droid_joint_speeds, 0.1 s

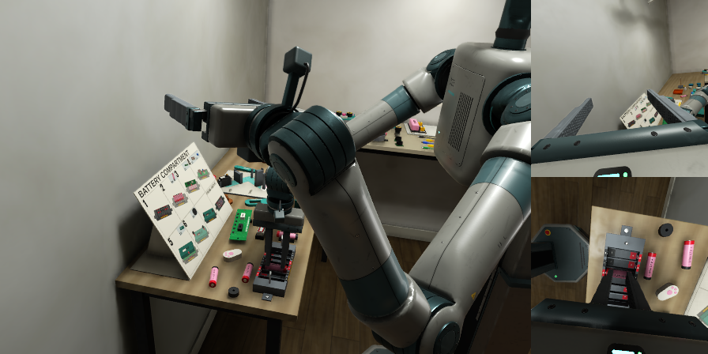R joints 48 5 -69 89 -133 102 -11, 534 63 892, 0 0 -100, 99 -13 0, 30. L joints 40 36 19 103 -83 84 -35, 641 349 1398, 56 -83 -7, -83 -55 -13, 128. Torso joints 864. Camera 519 934 1556, 6 -90 -42, -100 -8 4

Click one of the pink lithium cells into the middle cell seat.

[0.07, 0.03, -0.16, -0.08, 0.09, -0.17, 0.04, 0.76, 0.01, 0.00, 0.00, -0.02, 0.00, 0.00, -0.01, 0.00, -0.001]
